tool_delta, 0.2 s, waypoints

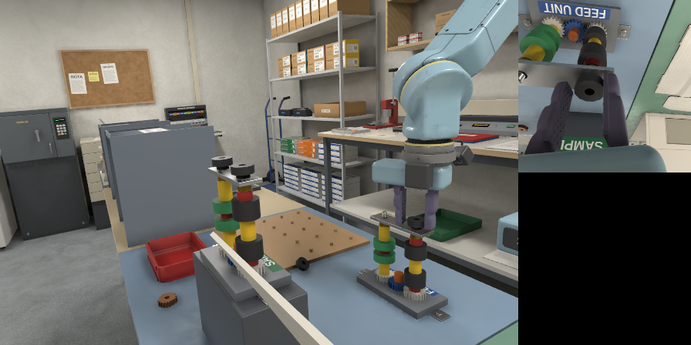R 236 201 490, -1 100 0, 71 0 -71, 32. Camera 344, -2 22 98, 100 8 0

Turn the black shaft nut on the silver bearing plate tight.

R500499499500500500488
